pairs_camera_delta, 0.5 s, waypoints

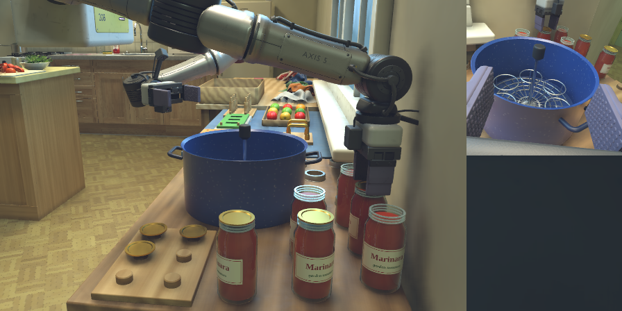R 236 42 717, 0 96 28, 0 28 -96, 64. L -127 -146 1036, 74 18 -64, -67 21 -71, 86. Base. Camera 378, 0 -96 -28

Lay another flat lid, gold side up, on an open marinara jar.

R: position x=-181 y=-18 z=-22 rotation rx=-0.1 ry=+0.0 rz=-0.1 | L: position x=+0 y=+0 z=+0 | base forward=+0 left=+0 turn_left=+0.0
